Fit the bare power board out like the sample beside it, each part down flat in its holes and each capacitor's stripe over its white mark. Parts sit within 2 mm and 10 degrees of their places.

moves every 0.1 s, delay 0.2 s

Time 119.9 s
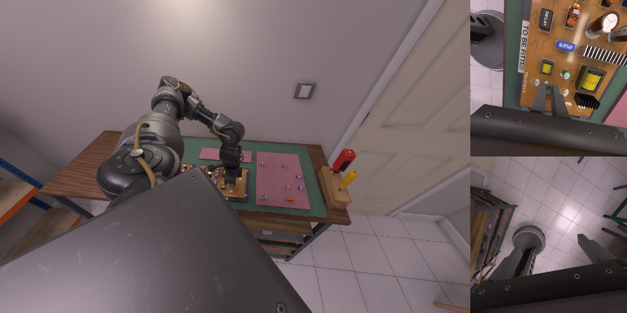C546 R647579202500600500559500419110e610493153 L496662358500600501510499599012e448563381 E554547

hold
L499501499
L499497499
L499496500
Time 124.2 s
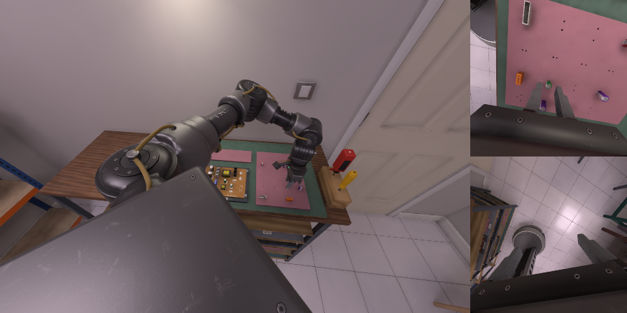C546 R647580202500600500559500419110e610493153 L563660358499600500510500599025e511562370 E554547

hold
L500500500
hold
L500505500
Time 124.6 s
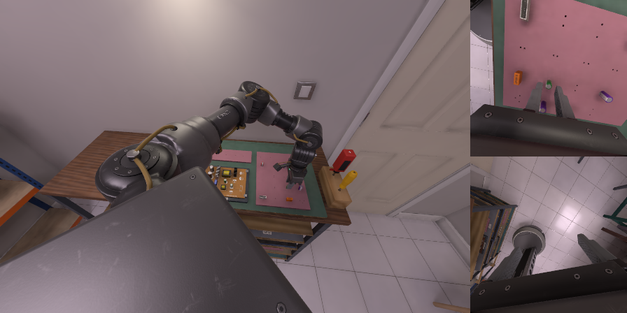C546 R647580202500600500559500419110e610493153 L563661358500600500510500599025e511563370 E554547

L500512500
L500516500
L500513500
L500508500
hold
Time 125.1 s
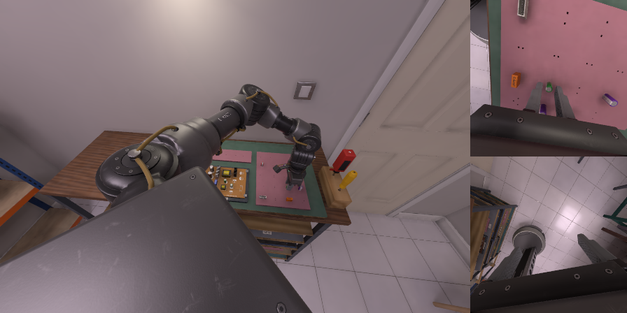C546 R647580202500600500559500419110e610493153 L563666358500600500510500599025e512566369 E554547

hold
hold
L500499501500500500475
hold
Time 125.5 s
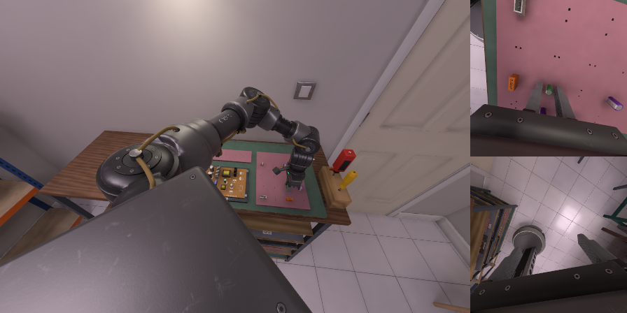C546 R647580202500600500559500419110e610493153 L563666358500600500510500599025e512567369 E554547

L500500500
hold
hold
hold
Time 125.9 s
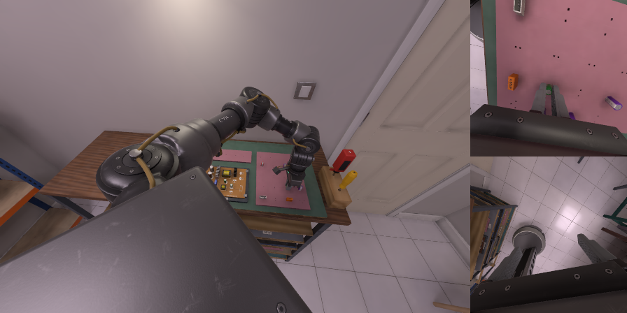C546 R647580202500600500559500419110e610493153 L563666358500600500510500599012e512567369 E554547

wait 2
L499490500
L497480500500503500500
L491474499500512500500
L482477498500523500500
L472484497500535500500
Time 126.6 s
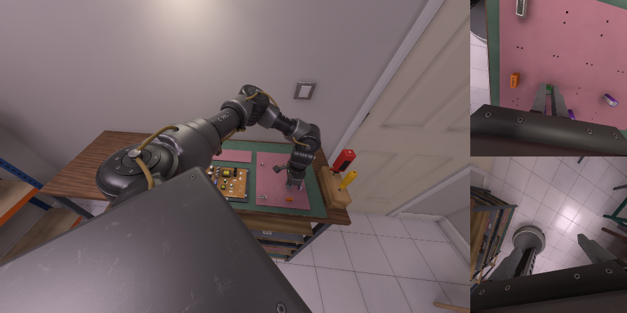C546 R647580202500600500559500419110e610493153 L563661358500600500513500599012e510563371 E554547

L465491497500544500500e474484513
L462497496500549500500e473487512
L461499496500552500500e472490511
L460499495500553501500e473492510
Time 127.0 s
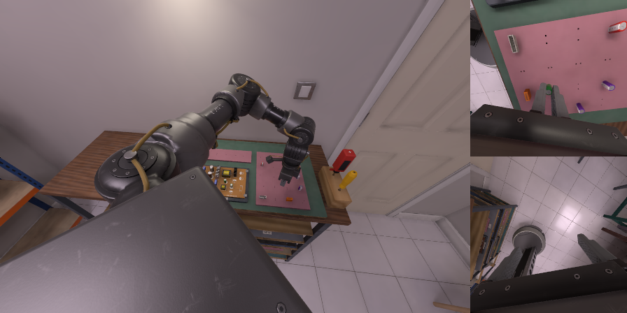C546 R647579202500600500559500419110e610493153 L550655356500600500566499575012e500556376 E554547

Re500501500 L461500495500552501500e473492509
L460500495500552500500e472493508
L460500496499553500500
L460500496500553500500
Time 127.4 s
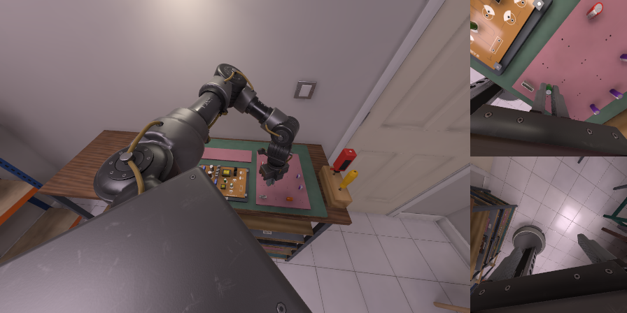C546 R647579202500600500559500419110e609493153 L534655355500600501599500512012e489553380 E554547

L461501496500552500500
L460500495500552501500e464506505
L460500495500552501500
L461500496500552500500
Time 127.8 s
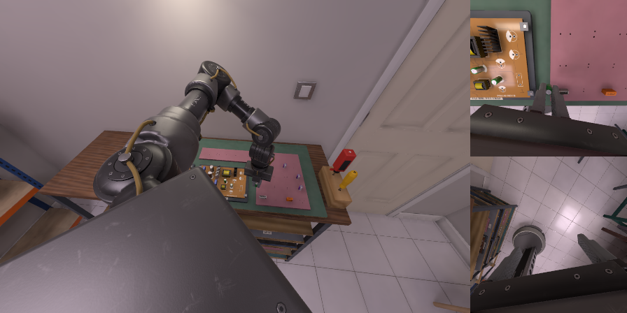C546 R647579202500600500559500419110e610493153 L518655353500600500583500444012e476553382 E554547

L463500497500550500500
L466502496500546500500
L470503496500540500500e466510498
L475506497500533500500
